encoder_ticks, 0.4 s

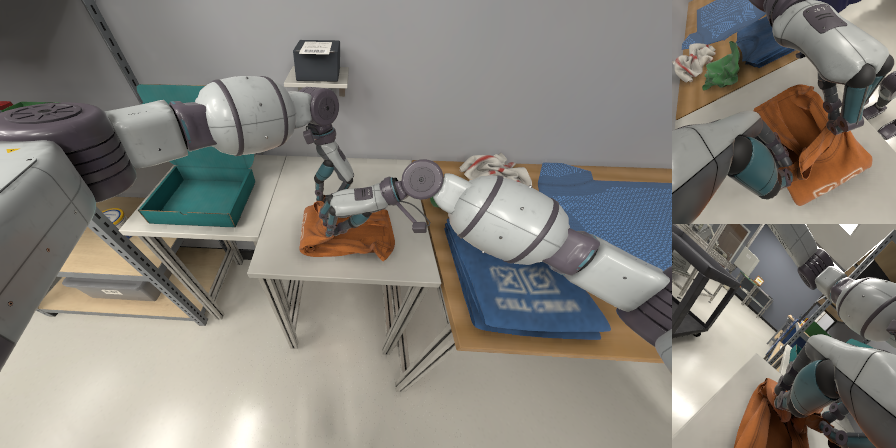R joints 78 45 -61 109 101 -47 -52, 639 9 93, 13 39 -91, -5 92 39, 0, tips 21 47 154, 30 65 156, 5 60 155. L joints 113 24 -94 75 100 -78 -38, 770 37 86, -12 43 -90, 3 90 43, 1, tips 22 -48 152, 30 -69 153, 6 -70 153. Torso joints 432. Base. Head 0 48. Camera 217 1 584, 67 0 -74, 0 -100 0
2936,2562,1349,3288,3194,1518,1454,0,21,47,154,30,65,156,5,60,155,3329,2316,974,2906,3182,1165,1613,1,22,-48,152,30,-69,153,6,-70,153,432,0,0,2048,2048,2595

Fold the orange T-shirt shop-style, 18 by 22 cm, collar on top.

2936,2563,1350,3288,3195,1517,1452,0,25,80,140,28,42,146,7,52,150,3329,2316,974,2906,3182,1165,1613,0,23,-56,150,30,-64,151,6,-68,153,432,0,0,2048,2048,2595
